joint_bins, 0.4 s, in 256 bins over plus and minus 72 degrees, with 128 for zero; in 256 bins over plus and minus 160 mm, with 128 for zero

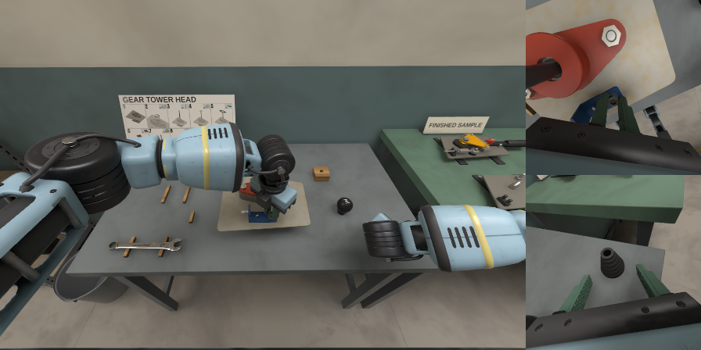R joints 109 50 -125 117 -148 98 143, 460 -396 813, 39 -68 -62, -87 -50 1, 78. L joints 110 7 -100 82 -93 79 34, 496 -25 864, 1 0 -100, -66 -75 0, 18. Torso joints 427. Base. Head 0 46. Camera 184 0 1337, 70 0 -72, 0 -100 0

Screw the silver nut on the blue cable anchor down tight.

128 128 128 128 128 128 128 182 128 128 127 129 128 128 52 31 128 128 128 128 128 128
